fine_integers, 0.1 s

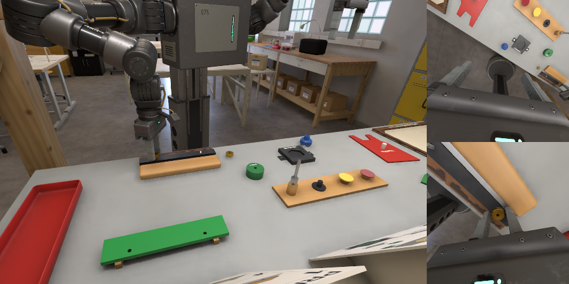R 350 -394 43, 0 0 -100, 67 -74 0, 34. L 546 185 385, 0 0 -100, 0 -100 0, 110. Camera 930 -590 414, -70 52 -49, 58 81 3
35013,-39354,4323,-29327,-11256,-73,3371,54567,18498,38506,-31415,-4,11,11000

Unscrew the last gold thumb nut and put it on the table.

34941,-39388,4304,-30777,-6260,65,3371,54557,18478,38514,-31415,-26,8,11000
